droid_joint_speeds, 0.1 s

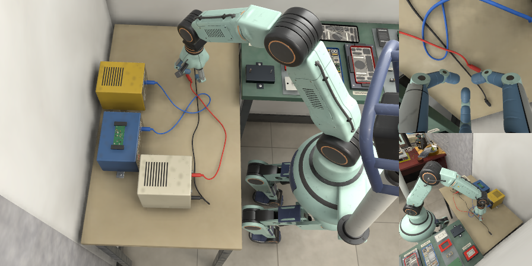R joints 28 23 97 4 50 23, 428 -248 859, -1 -4 -100, 60 -80 2, 24, tips 0 -20 133, 18 10 132, -17 10 132. Torso joints 163. Base. Camera 324 506 1995, 4 -42 -91, -99 -15 3

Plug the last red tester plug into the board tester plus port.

[-0.13, 0.20, 0.05, -0.22, -0.28, 0.29, 0.83, 0.000, 0.000, 0.000, 0.000, 0.000, 0.000, 0.000, 0.000, 0.000, 0.000, 0.000, 0.000, 0.00]
